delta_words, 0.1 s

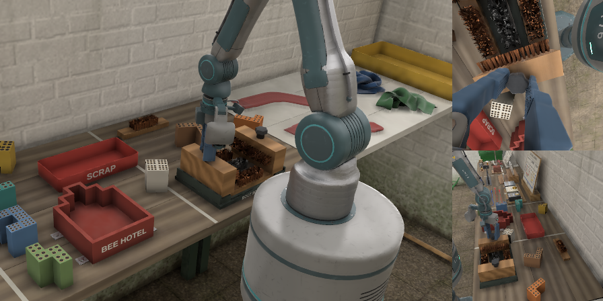R 30 717 1269, 0 100 -2, 17 -2 -98, 34. Base. Camera 843, 5 48 88, 99 -11 0

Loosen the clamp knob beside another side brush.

R right 10 away 4 tipaway 1 ccw 28 close 10 B500500500
